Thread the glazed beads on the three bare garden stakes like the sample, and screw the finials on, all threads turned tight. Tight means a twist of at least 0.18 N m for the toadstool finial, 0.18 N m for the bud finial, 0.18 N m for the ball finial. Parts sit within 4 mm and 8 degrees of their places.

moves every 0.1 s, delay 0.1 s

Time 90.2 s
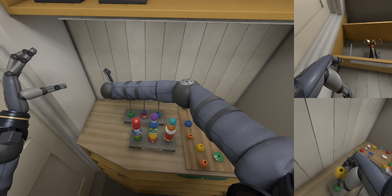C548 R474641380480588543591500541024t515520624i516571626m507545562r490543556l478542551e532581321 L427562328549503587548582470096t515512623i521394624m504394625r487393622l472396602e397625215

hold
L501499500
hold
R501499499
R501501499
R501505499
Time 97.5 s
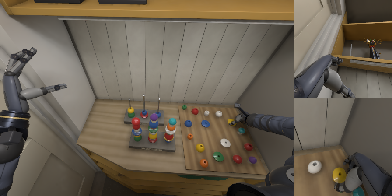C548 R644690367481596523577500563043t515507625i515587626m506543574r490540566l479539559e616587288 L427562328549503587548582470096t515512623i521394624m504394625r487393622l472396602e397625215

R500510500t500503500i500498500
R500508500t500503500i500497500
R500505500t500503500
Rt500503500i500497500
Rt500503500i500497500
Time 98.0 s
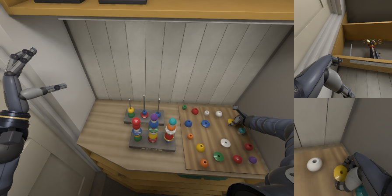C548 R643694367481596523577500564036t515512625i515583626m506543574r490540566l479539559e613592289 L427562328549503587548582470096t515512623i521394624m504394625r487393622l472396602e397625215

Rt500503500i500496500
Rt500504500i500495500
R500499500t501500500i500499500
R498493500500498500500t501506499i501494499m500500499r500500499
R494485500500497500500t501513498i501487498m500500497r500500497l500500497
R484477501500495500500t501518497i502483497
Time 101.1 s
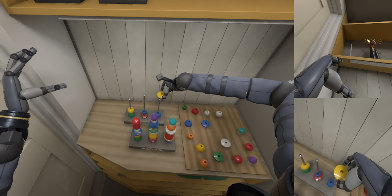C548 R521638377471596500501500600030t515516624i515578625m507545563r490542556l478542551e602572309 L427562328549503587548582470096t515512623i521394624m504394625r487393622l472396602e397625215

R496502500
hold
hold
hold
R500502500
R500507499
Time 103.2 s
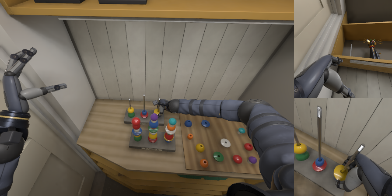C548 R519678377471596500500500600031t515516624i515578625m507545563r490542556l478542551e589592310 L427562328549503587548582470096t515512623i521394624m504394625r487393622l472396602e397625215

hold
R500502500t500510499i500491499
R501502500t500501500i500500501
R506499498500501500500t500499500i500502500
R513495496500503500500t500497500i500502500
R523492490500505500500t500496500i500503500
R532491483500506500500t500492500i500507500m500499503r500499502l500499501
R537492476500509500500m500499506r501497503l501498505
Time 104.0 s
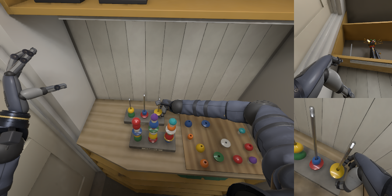C548 R524677375471596501505500600035t515513625i515581626m507545563r490542556l478542551e594591307 L427562328549503587548582470096t515512623i521394624m504394625r487393622l472396602e398625215

R539493471500511500500r500499506l500499503e533491477
R539496468500512500500m499500506r500500504l501498505e532490475
R538498467500512500500m499500505r500499503l500499504e529491475
R537500466500513500500m500499505r500500502e526491475
R536501465500513500500r500500502
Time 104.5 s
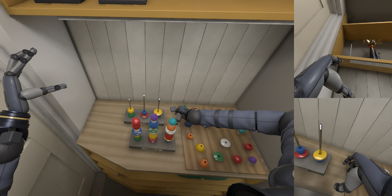C548 R546673359472596508525500597044t515506624i515587626m506544571r490540562l478539557e612587294 L427562328549503587548582470096t515512623i521394624m504394625r487393622l472396602e397625215

R536503464499513500500r500500502l501500501
R535505463499512500500r500500502l501500501
R534507463500511500500
R533510464500510500500
R530513467500509500500r500500501
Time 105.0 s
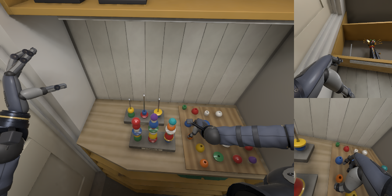C548 R565675339474596514548500588044t515506624i515587626m507543574r490540565l479539559e623581281 L427562328549503587548582470096t515512623i521394624m504394625r487393622l472396602e397625215

R525515471500507500500
R518516478499505500500
R513517486
R507514493500501500500e498504502
R503509496
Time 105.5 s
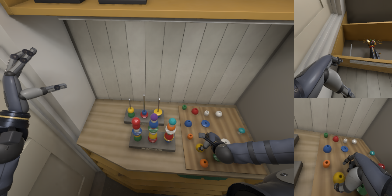C548 R578684326476596517558500582044t515506624i515587626m507543574r490540566l479539559e626580275 L427562328549503587548582470096t515512623i521394624m504394625r487393622l472396602e397625215

R500504499
hold
R500500500
hold
R500501500t500503500i500497500
R500505500t500504500
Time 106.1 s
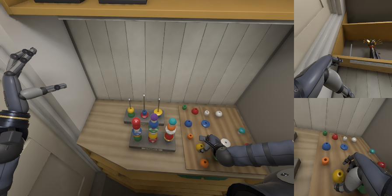C548 R579686324476596517558500582044t515506624i515587626m507543574r490540566l479539559e625581276 L427562328549503587548582470096t515512623i521394624m504394625r487393622l472396602e397625215

R499511500t500504500i500496500
R499514501t500504500i500496500
R500515501t500504500i500496500
R500512500i500496500
R500508499t500503500i500495500
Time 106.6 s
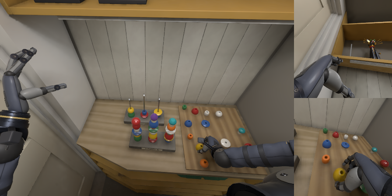C548 R578692325476595517558500582035t515512624i515582626m507543574r490540566l479539559e623586276 L427562328549503587548582470096t515512623i521394624m504394625r487393622l472396602e397625215

R500504499t500503500i500495500
Rt500504500i500495500
Rt500504500i500494500
Rt500502499i500496499
Rt500509499i501490498m500500498r500501498l500500499
R500500501t501516498i502485497m500500497r500500497l500500497
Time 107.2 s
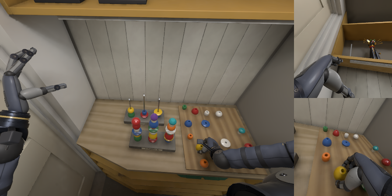C548 R578694324476596517558500582029t515515624i515575626m507543574r490540566l479539559e623587277 L427562328549503587548582470096t515512623i521394624m504394625r487393622l472396602e397625215

Rt501518497i502484496m500500497r500500497
Rt501519497i502482496m500500497r500500497
R499494502500499499500m500500497r500500497l501501498
R496487506500498499500m500500497r500500497l501501498
R491479514500496500500m500500497r500500497l501501498
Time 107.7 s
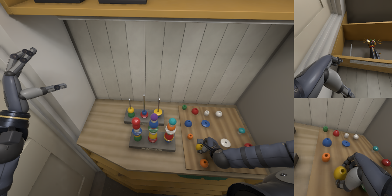C548 R578693325476596517557500582027t515517624i516574625m507543569r490540562l479540556e623587277 L427562328549503587548582470096t515512623i521394624m504394625r487393622l472396602e397625215

R485473521500494501500m500500497r500501497l500500498
R480469527500493500500
R475469530500492500500m500500497r500501498l500500498
R472468530500492500500
R471468529500492500500e495493514
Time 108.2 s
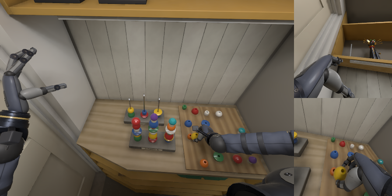C548 R568677339474596514546500589027t515517624i516574625m507543565r490541558l479540552e623581281 L427562328549503587548582470096t515512623i521394624m504394625r487393622l472396602e397625215

R470469527500491500500m500501499r499501499l500501499e493494516
R468469526500491501500
R467469525500492501500
R466468524500492500500m500501499r500502499
R465469523500492500500
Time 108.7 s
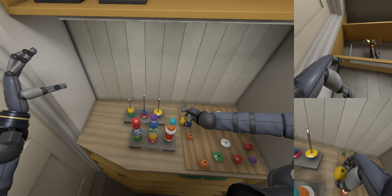C548 R552661352472596510533500594027t515517624i516574625m507544563r490542556l478541551e620579288 L427562328549503587548582470096t515512623i521394624m504394625r487393622l472396602e397625215

R464470522500493500500
R463471521500493500500
R462471520501493500500e479498524
R461472519501494500500e476496526
R460474518500495500500
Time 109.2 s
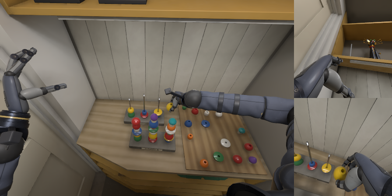C548 R532645364471596506519500598028t515517624i516574625m507545562r490543556l478541551e610579300 L427562328549503587548582470096t515512623i521394624m504394625r487393622l472396602e397625215

R458476518500496500500
R457478518500496500500
R458484516500497500500
R462490514500498500500
R468495512e471499515
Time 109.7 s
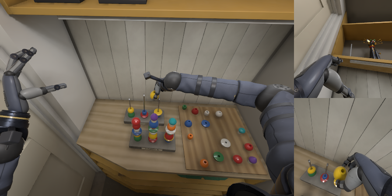C548 R509633374471596503511500599028t515517624i516574625m507545562r490543556l478541551e593579313 L427562328549503587548582470096t515512623i521394624m504394625r487393622l472396602e397625215

R476500510501499501500
R484502507t502519497
R491503503
hold
R499500500
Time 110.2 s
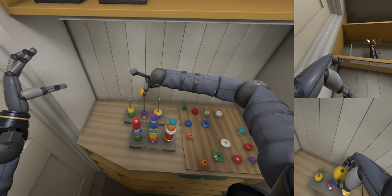C548 R496633379471596503509500600027t515517625i516574625m507545562r490543556l478541551e582580318 L427562328549503587548582470096t515512623i521394624m504394625r487393622l472396602e398625215

hold
hold
R501502500
R501505500
R501512500
R500520500499501500500
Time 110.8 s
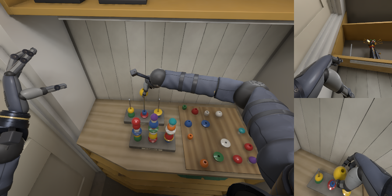C548 R496634379470595503509500600027t515517625i516574625m507545562r490543556l478541551e582580318 L427562328549503587548582470096t515512623i521394624m504394625r487393622l472396602e397625215

R500530500499504500500
R500538500500505500500e491516497
R500542499500504500500
R501542500500504500500
R500542499
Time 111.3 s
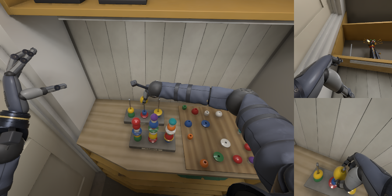C548 R496651379471596504515501599027t515517625i516574625m507545562r490543556l478541551e578588317 L427562328549503587548582470096t515512623i521394624m504394625r487393622l472396602e397625215

R500540500
R500535500500500500500e489513496
R500528500
R500519500
R500512499
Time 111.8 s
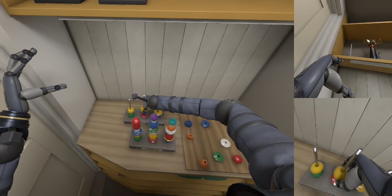C548 R496672379471596504517501599027t515517625i516574625m507545562r490543556l478541551e572598314 L427563328549503587548582470096t515512623i521394624m504394625r487393622l472396602e398625215

R501505499
hold
hold
R500500500
Rt502514498i501487498
R500500500t500505499i500496499
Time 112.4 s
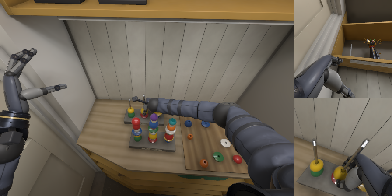C548 R496676379471596504517501598027t516517625i516574625m507545562r490543556l478541551e571599313 L427563328549503587548582470096t515512623i521394624m504394625r487393622l472396602e398625215

Rt500499500i500501500
R500493500t499498500i500502500
R500483500t500497500i501503500
R501471500t500495500i500505500m500500501r500499501l500500501
R501463499t500491500i500510500m500499505r500498503e512482507
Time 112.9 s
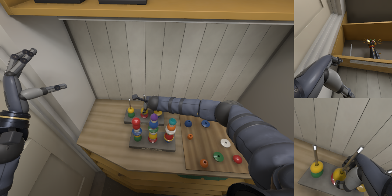C548 R497671379471596504517501598032t515514625i516577625m507545562r490543556l478541551e572598314 L427563328549503587548582470096t515512623i521394624m504394625r487393622l472396602e398625215

R501459500m500499508r500497504l501498505e512479508
R503460500i500506500m500498508r500498506l500499503e512481506
R513467500499502500500t500499500m500500506r500499504l501497504e516484502
R524476500499503500500m500500504l501498503
R537486500500506500500r500500502l501499503
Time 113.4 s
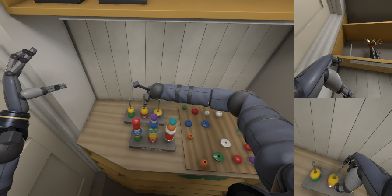C548 R501650379471596504519501598044t515506625i515587625m507543572r490540562l479539556e580588316 L427562328549503587548582470096t515512623i521394624m504394625r487393622l472396602e398625215

R548494501500509500500r500500502
R552501502500511500500r500500502e531494486
R552506503500513500500r500500502l500501501e527495486
R550510503500515500500e522497487
R549513504500516499500
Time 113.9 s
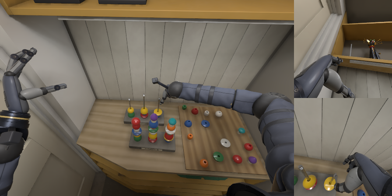C548 R527649380472596510539501592044t515506625i515587625m507543574r490540565l479539559e596584310 L427562328549503587548582470096t515512623i521394624m504394625r487393622l472396602e397625215

R549515505500517499500l500500501
R548516506500518500500
R547518507501518500500
R546520507501518499500e505503494
R545522507500518499500e502504496
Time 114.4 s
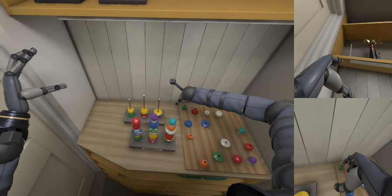C548 R557660384479596520570500572044t515506625i515587625m507543574r490540566l478539560e604586303 L427562328549503587548582470096t515512623i521394624m504394625r487393622l472396602e397625215

R544523509500517500500e499506498
R543527509500516500500
R541529509500515499500
R536529508500513499500
R530529507500510500500
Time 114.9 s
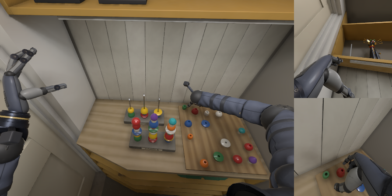C548 R578673389485596525586500550044t515506625i515587625m507543574r490540566l478539560e602590302 L427562328549503587548582470096t515512623i521394624m504394625r487393622l472396602e397625215

R521527505500507500500
R513523503501504499500
R507516502501502499500
R503510501
R501504500
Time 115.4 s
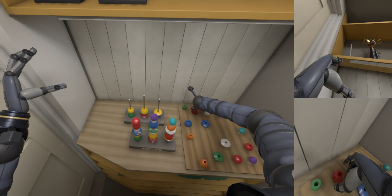C548 R588685391488596527591500542044t515506625i515587625m507543574r490540566l478539560e595597303 L427562328549503587548582470096t515512623i521394624m504394625r487393622l472396602e397625215

hold
hold
R500505500t500504500i500495500
R499511500
R499515500i500495500
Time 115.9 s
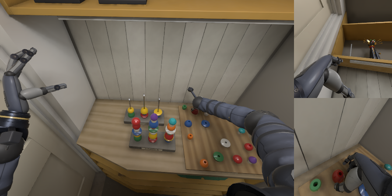C548 R587688391488596527591500542041t515508625i515584625m507543574r490540566l478539560e594598303 L427562328549503587548582470096t515512623i521394624m504394625r487393622l472396602e397625215

R500515500t500503500i500495500
R500512500t500503500i500495500e490504503
R499508500t500503500i500495500
R500503501t500503500i500495500
Rt500504500i500495500
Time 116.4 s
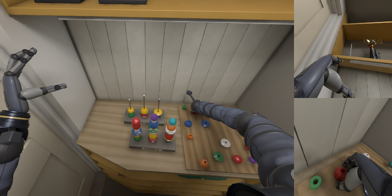C548 R587694391488596527591500542032t515513625i515577625m507543574r490540566l478539560e588602304 L427562328549503587548582470096t515512623i521394624m504394625r487393622l472396602e397625215

Rt500504500i500495500
Rt500500499i500499500
Rt500506499i500493499r500500499l500500499
Rt501514498i501487497m500500497r500500497l501500497
Rt501518497i502483496
Rm500500497r500500497l501501497
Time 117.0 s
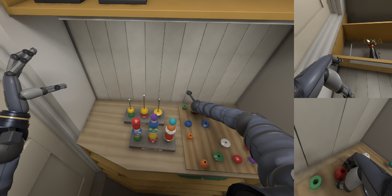C548 R587694391488596527591500542028t515515624i515573625m507543572r490540564l479539558e588602304 L427562328549503587548582470096t515512623i521394624m504394625r487393622l472396602e397625215

R500494499500499500500t501519497i502483496m500500497r500500497l501500497
R498486499500497500500m500500497l500500498
R494475499500494500500m500500497r500500497l500500498
R488466498500491500500t501518497m500500497l500500498
R481460497500488500500m500500497r500501497l500501498
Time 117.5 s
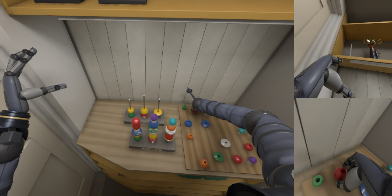C548 R585686390487596526588499548027t515516624i515573625m507544567r490540560l479540554e593598303 L427562328549503587548582470096t515512623i521394624m504394625r487393622l472396602e397625215

R474458496500485501500e523476498
R470460495499484501500m500501497l500501498
R468462495499483500500r500501499
R466464494500483500500
R465465494500483500500
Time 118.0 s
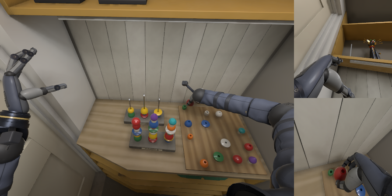C548 R570664388480596520570500571028t515516624i515573625m507545563r490541557l478541552e605587301 L427562328549503587548582470096t515512623i521394624m504394625r487393622l472396602e397625215

R463467493500482501500r499501499l500501499
R462468493500483501500e503487503
R460470493500483500500e499488506
R458472492500483500500e496492507
R457475491499485501500e493494509
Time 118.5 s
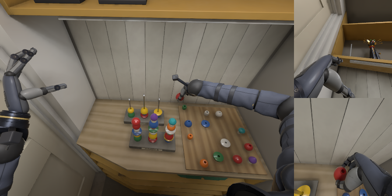C548 R548647384474596513543499590028t515516624i515573625m507545563r490542556l478542551e608580302 L427562328549503587548582470096t515512623i521394624m504394625r487393622l472396602e397625215

R457479491499486500500e490495511
R458484492500488500500e487498512
R461490492500490501500e486501511
R468497492500493501500e487503509
R475501494500495500500
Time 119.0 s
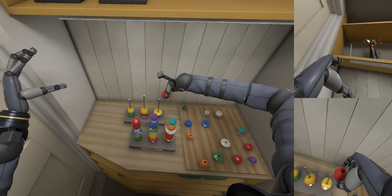C548 R525638379471596506521500598028t515516624i515573625m507545563r490542556l478542551e602578308 L427562328549503587548582470096t515512623i521394624m504394625r487393622l472396602e397625215

R484502496500497500500
R491502498
R496501499
hold
hold
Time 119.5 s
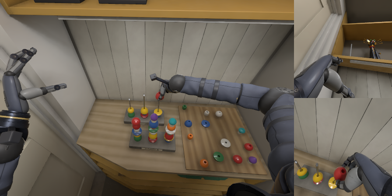C548 R519639377471596505518500598028t515516624i515573625m507545563r490542556l478542551e598580310 L427562328549503587548582470096t515512623i521394624m504394625r487393622l472396602e397625215

hold
R500502501
R499506501
R499513500
R500521500
R500532500
R500539500500500501500
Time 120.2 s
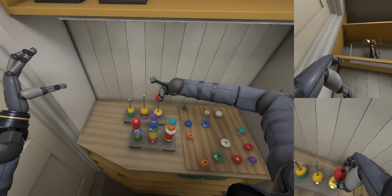C548 R519645378471596505518500598028t515516624i515573625m507545563r490542556l478542551e597582310 L427562328549503587548582470096t515512623i521394624m504394625r487393622l472396602e397625215

R500542500e492517497
R500542500501500501500e490516498
R500537500
R500531499
R500521500
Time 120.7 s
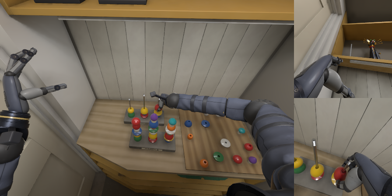C548 R518667378470595505518500598028t515516624i515573625m507545563r490542556l478542551e591592309 L427562328549503587548582470096t515512623i521394624m504394625r487393622l472396602e397625215

R500513500
hold
R500501499
hold
R500501500
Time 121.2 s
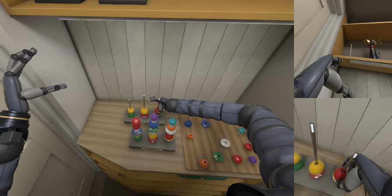C547 R518674378470595506518500598028t515516624i515573625m507545563r490542556l478542551e589596308 L427562328549503587548582470096t515512623i521394624m504394625r487393622l472396602e397625215

Rt501514498i501487497r500501500
Rt500505500i500496500
R501502500t500499500i500501500r500499500
R507500499t500498500i501502500r500499500
R515498497500502500500t500497500i501503500
R526496495500504500500t500496500i500504500
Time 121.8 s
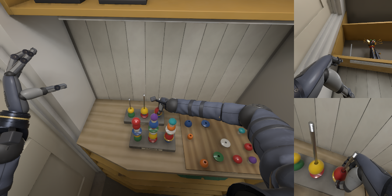C548 R520674378470595506518500598031t515514624i515575625m507545563r490542556l478542551e590595307 L427562328549503587548582470096t515512623i521394624m504394625r487393622l472396602e398625215

R536496494500505500500t500492500i500510500m500499505r500500503l501498502e524490490
R544498493500506500500t500495500m500500506r500499504l501498505
R548500493500507500500i500507500m500500506r500499507
R550503493499508500500m500500506
R550504493499509499500m500499505r500500504l500500503
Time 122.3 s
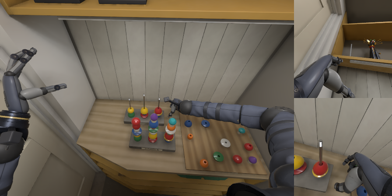C548 R540672374471595509528500596042t515507624i515585625m507544569r490541561l479540555e603591300 L427562328549503587548582470096t515512623i521394624m504394625r487393622l472396602e397625215

R550506493500510499500r500500502l500500503e520490484
R550507493500510500500r500500502e518490485
R550508492500509500500l500500502e517492485
R549509492500509500500e515493485
R548511492500509499500m500500501e512494486
